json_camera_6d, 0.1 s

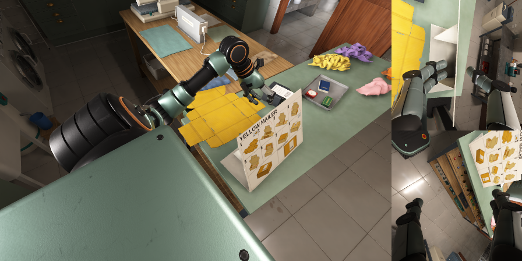R 503 359 333, -15 -1 99, -7 -100 -3, 126, tips 0 -75 146, 12 74 147, -12 74 147. L 252 -113 649, 61 52 61, 56 27 -79, 36, tips 0 27 146, 12 -26 146, -12 -26 146. Base. Head 54 54. Camera 1637, 0 -58 -81
{"right": {"position": [0.503, 0.359, 0.333], "rotation": [-0.986, 0.075, -0.149, -0.072, -0.997, -0.025], "gripper": 0.126, "thumb": [0.000, -0.075, 0.146], "index": [0.012, 0.074, 0.147], "middle": [-0.012, 0.074, 0.147]}, "left": {"position": [0.252, -0.113, 0.649], "rotation": [0.570, -0.812, 0.123, 0.556, 0.271, -0.786], "gripper": 0.036, "thumb": [0.000, 0.027, 0.146], "index": [0.012, -0.026, 0.146], "middle": [-0.012, -0.026, 0.146]}, "base": [0.000, 0.000, 0.000], "head": [0.951, 0.949]}

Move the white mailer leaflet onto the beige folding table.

{"right": {"position": [0.505, 0.332, 0.338], "rotation": [-0.984, -0.103, -0.148, 0.132, -0.971, -0.199], "gripper": 0.126, "thumb": [0.000, -0.075, 0.146], "index": [0.012, 0.074, 0.147], "middle": [-0.012, 0.074, 0.147]}, "left": {"position": [0.252, -0.113, 0.649], "rotation": [0.570, -0.813, 0.123, 0.556, 0.271, -0.786], "gripper": 0.036, "thumb": [0.000, 0.027, 0.145], "index": [0.012, -0.026, 0.146], "middle": [-0.012, -0.026, 0.146]}, "base": [0.000, 0.000, 0.000], "head": [0.951, 0.949]}
